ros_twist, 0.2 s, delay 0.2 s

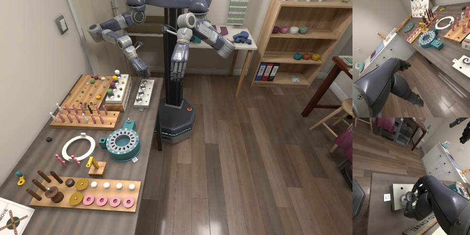R 406 -58 915, 0 0 -100, 38 92 0, 17, tips 17 24 107, 17 68 108, 6 45 65, -10 43 57, -22 41 52. L 559 204 1097, 0 0 -100, -100 0 0, 96, tips 15 12 123, 21 -106 124, 4 -106 125, -13 -107 122, -28 -104 102. Base. Camera 1361 421 1629, -67 -18 -72, -27 96 1

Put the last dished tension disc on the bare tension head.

right_twist: {linear: {x: 0.001, y: -0.003, z: -0.028}, angular: {x: 0.00, y: 0.00, z: 0.00}}
right_gripper: {position: 0.002}
right_thumb: {thumb_x: 0.000, thumb_y: 0.000, thumb_z: 0.000}
right_index: {index_x: 0.000, index_y: 0.000, index_z: 0.000}
right_middle: {middle_x: 0.000, middle_y: 0.000, middle_z: 0.000}
right_ring: {ring_x: 0.000, ring_y: 0.000, ring_z: 0.000}
right_little: {little_x: 0.000, little_y: 0.000, little_z: 0.000}
left_twist: {linear: {x: 0.000, y: 0.000, z: 0.000}, angular: {x: 0.00, y: 0.00, z: 0.00}}
left_gripper: {position: 0.096}
left_thumb: {thumb_x: 0.000, thumb_y: 0.000, thumb_z: 0.000}
left_index: {index_x: 0.000, index_y: 0.000, index_z: 0.000}
left_middle: {middle_x: 0.000, middle_y: 0.000, middle_z: 0.000}
left_ring: {ring_x: 0.000, ring_y: 0.000, ring_z: 0.000}
left_little: {little_x: 0.000, little_y: 0.000, little_z: 0.000}
cmd_vel: {linear: {x: 0.000, y: 0.000}, angular: {z: 0.00}}
